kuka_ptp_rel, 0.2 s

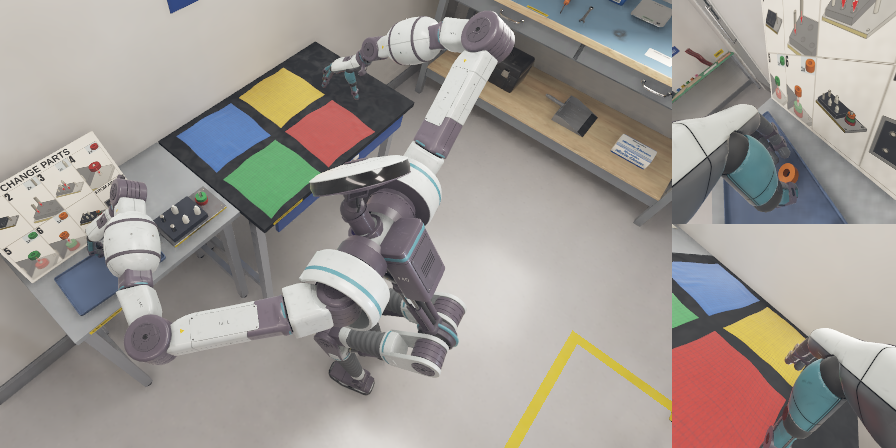R joints 47 137 -41 115 -29 19 152, 544 -630 959, 0 0 -100, 100 0 0, 119, tips 21 -14 152, 30 130 154, 6 130 155. L joints 115 45 -75 92 46 -107 101, 861 329 859, 1 0 -100, -46 -89 0, 40, tips 22 -28 153, 30 -88 155, 6 -88 154. Torso joints 277. Base. Camera -53 646 2158, 21 -50 -84, -87 -48 7

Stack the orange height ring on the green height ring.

L: PTP_REL {A1 -0.22, A2 -0.04, A3 -0.02, A4 -0.18, A5 -0.17, A6 0.25, A7 -0.01}
